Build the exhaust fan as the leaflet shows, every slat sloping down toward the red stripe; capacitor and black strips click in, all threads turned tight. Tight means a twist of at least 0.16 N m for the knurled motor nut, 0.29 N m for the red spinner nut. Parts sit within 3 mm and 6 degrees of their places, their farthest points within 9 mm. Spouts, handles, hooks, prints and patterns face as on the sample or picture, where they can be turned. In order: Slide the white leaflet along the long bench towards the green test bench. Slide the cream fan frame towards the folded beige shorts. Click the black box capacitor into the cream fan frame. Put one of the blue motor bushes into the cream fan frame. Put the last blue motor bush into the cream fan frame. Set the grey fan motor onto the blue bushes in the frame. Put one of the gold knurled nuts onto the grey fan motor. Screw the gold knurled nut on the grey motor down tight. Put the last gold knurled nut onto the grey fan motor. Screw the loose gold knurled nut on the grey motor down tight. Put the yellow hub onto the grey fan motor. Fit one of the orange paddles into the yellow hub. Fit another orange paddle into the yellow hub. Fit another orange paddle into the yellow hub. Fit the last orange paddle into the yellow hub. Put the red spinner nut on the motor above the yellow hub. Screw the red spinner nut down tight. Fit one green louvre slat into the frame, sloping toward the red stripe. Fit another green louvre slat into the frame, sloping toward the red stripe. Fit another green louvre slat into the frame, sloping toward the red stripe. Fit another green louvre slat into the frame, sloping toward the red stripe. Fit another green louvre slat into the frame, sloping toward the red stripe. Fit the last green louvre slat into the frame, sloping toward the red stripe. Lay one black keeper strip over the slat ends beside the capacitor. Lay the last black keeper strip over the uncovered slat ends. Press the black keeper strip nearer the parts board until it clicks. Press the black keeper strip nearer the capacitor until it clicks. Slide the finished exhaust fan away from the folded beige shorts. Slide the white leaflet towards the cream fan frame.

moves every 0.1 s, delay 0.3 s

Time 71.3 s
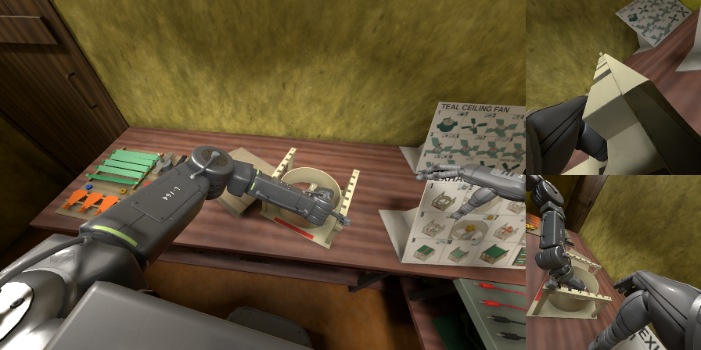C548 R596586307476595518454473585081t513490603i518589604m503590605r489590602l476588586e626560209 L556647339520597512461520410008t508475604i519457603m506453602r491464547l482465543e469579318 E514549

L498504501
hold
L498504500
L498504500
L498503500
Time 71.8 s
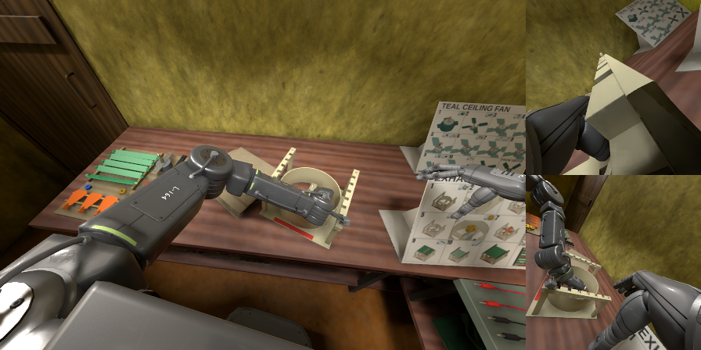C549 R595586307476595517454473585081t513490603i518589604m503590605r489590602l476588586e626560208 L556647338521597512461520410008t508475604i519457603m506453603r491464547l482465543e468579318 E514549

hold
hold
hold
hold
